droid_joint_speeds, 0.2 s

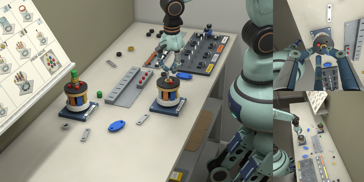R joints -3 -3 127 -1 47 76, 328 18 188, 1 0 -100, 30 -95 0, 18, tips 0 -17 146, 15 8 146, -14 9 146. Torso joints 279. Base. Camera 636 1422 977, -10 -84 -52, -99 15 -4

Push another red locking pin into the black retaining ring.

[0.40, -0.06, -0.19, 0.08, 0.25, -0.73, 0.86, 0.000, 0.000, 0.000, 0.000, 0.000, 0.000, 0.000, 0.000, 0.000, 0.000, 0.000, 0.000, 0.00]
